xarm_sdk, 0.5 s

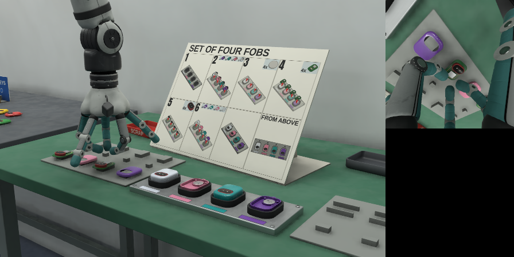R 444 -176 842, 0 0 -100, 33 94 0, 21, tips 0 -18 132, 113 -36 129, 11 15 133, -11 15 133, -112 -37 129. Base. Camera -388 -700 1138, 90 35 -24, 36 -93 -1
arm.set_servo_cartesian([443.6, -175.7, 842.0, -179.8, -0.1, 160.5])
arm.set_gripper_position(114)
arm.move_thumb(0.0, -18.1, 132.1)
arm.move_index(112.8, -36.4, 129.3)
arm.move_middle(11.4, 15.1, 132.6)
arm.move_ring(-10.9, 15.5, 132.9)
arm.move_little(-112.5, -36.5, 129.3)
base.move(0.0, 0.0, 0.0)

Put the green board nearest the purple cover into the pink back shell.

arm.set_servo_cartesian([446.1, -168.9, 826.5, -179.9, -0.3, 160.9])
arm.set_gripper_position(115)
arm.move_thumb(0.0, -17.9, 132.1)
arm.move_index(112.9, -36.4, 129.6)
arm.move_middle(11.0, 15.4, 133.1)
arm.move_ring(-11.3, 15.9, 132.8)
arm.move_little(-112.3, -36.6, 129.7)
base.move(-0.2, 0.0, 0.0)
